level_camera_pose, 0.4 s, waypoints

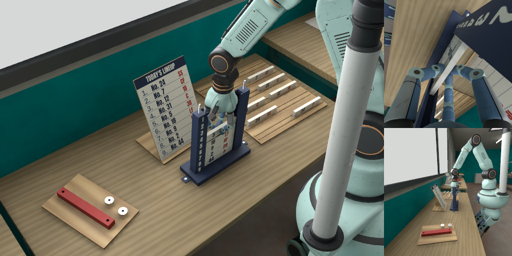R 110 890 941, 0 100 -1, -64 1 77, 8, tips 0 -16 147, 9 6 144, -8 6 144. Base. Camera 1036, 2 69 72, 100 -3 0
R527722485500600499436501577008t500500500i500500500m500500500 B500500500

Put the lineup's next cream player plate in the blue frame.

R527724485500600500436500577013t500497500i503502501m497501500
